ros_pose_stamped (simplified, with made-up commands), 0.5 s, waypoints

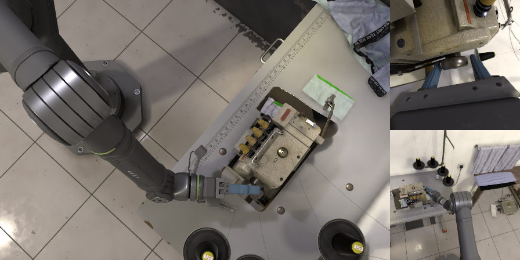R 545 508 758, 27 96 -4, 3 3 100, 71. Camera 544 364 1645, -20 5 -98, 22 97 0
pose: {position: {x: 0.5455, y: 0.5077, z: 0.7580}, orientation: {x: 0.106, y: 0.713, z: 0.687, w: 0.088}}
gripper: {position: 0.0711}

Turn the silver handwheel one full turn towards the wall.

pose: {position: {x: 0.5450, y: 0.5088, z: 0.7585}, orientation: {x: 0.068, y: 0.669, z: 0.729, w: 0.128}}
gripper: {position: 0.0505}
